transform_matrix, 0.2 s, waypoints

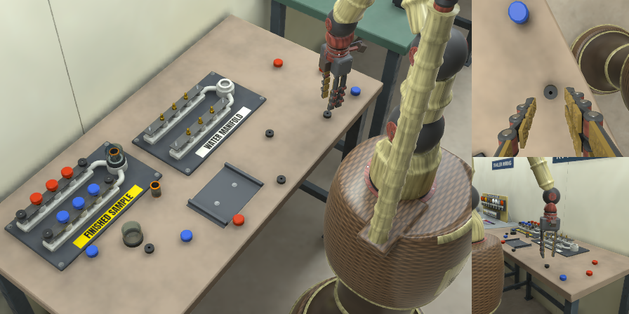R 377 -173 962, 0 1 -100, -94 35 0, 40. Base. Camera -358 1042 2297, 44 -48 -76, -74 -67 0
matrix: -0.346 -0.938 0.002 0.377 -0.938 0.346 0.007 -0.173 -0.007 0.000 -1.000 0.962; gripper: 0.040
base: 0.000 0.000 0.000

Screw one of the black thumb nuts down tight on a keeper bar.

matrix: -0.346 -0.938 0.002 0.377 -0.938 0.346 0.007 -0.172 -0.007 0.001 -1.000 0.954
